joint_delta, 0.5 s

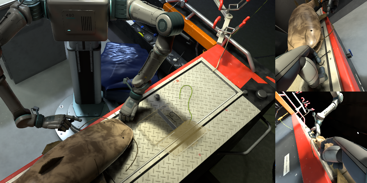R joints 92 34 28 85 -147 65 -5, 477 -61 795, 19 62 -77, -7 79 61, 0, tips 33 78 95, 29 111 116, 6 29 74, -8 26 69, -19 29 64. L joints 122 34 -1 122 -51 31 -35, 415 210 776, 2 0 -100, -80 60 -1, 3, tips 18 -32 104, 18 -63 104, 6 -37 87, -9 -31 78, -19 -33 70. Torso joints 835. Camera 1151 73 2075, -56 14 -82, 10 99 10

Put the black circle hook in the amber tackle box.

R500500500500500500500501t500500500i500500500m500500501r500500500l501500501 L498498501498501500500497t500494500i501507499m500500500r500500500l501500500
